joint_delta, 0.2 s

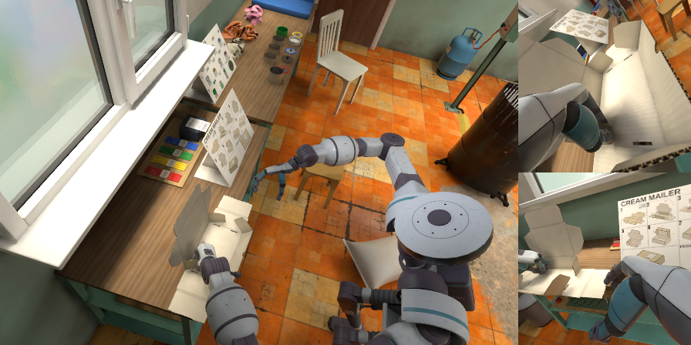R joints 58 77 -28 119 82 -37 49, 683 -293 79, 4 67 -74, 100 -5 1, 93, tips 21 1 153, 30 114 154, 6 115 154. L joints 127 45 -103 97 79 -37 -13, 851 117 23, 29 12 -95, -42 91 -1, 0, tips 21 -44 152, 26 -61 153, 6 -62 154. Torso joints 268. Base. Camera 629 639 1328, 8 -64 -77, -95 -27 13

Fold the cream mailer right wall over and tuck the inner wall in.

R467469483463519533445499t500500500i500500500 L493497497491501504495500t504474490i503516493m501508496 B500500500
